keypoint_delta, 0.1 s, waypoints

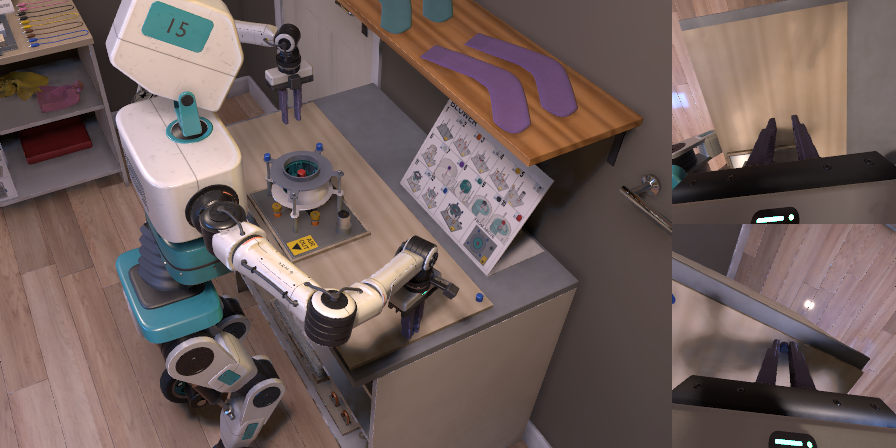R 180 1314 1021, 0 100 0, -70 0 -72, 17. L -128 1196 1713, 0 100 0, 89 0 46, 29. Base. Camera 2142, 0 69 72, 100 0 0

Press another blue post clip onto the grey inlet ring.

R500500499489500488512500513 L500500500500500500500501500 B500500500
